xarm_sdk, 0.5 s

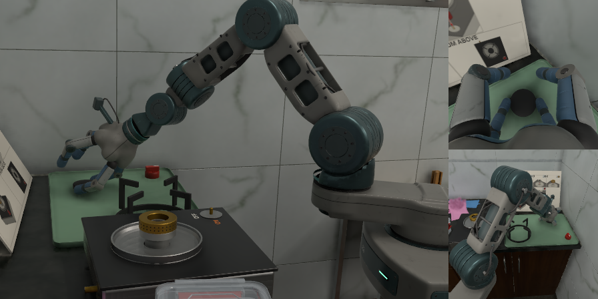R 740 -327 50, 74 -28 -62, -66 -51 -56, 78, tips 0 -47 157, 47 0 158, 0 51 158, -51 0 158. Base. Camera 558 975 453, -11 -96 -26, -99 10 5
arm.set_servo_cartesian([740.5, -326.9, 49.8, -138.0, -33.9, -78.9])
arm.set_gripper_position(415)
arm.move_thumb(0.0, -46.6, 157.4)
arm.move_index(46.9, 0.0, 157.6)
arm.move_middle(0.0, 50.7, 158.3)
arm.move_ring(-50.8, 0.0, 158.2)
base.move(0.0, 0.0, 0.0)

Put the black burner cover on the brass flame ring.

arm.set_servo_cartesian([728.5, -292.1, 103.6, -137.9, -33.9, -78.9])
arm.set_gripper_position(335)
arm.move_thumb(0.0, -47.2, 157.5)
arm.move_index(47.3, 0.0, 157.7)
arm.move_middle(0.0, 38.3, 156.2)
arm.move_ring(-38.6, 0.0, 156.1)
base.move(0.2, 0.0, 0.0)
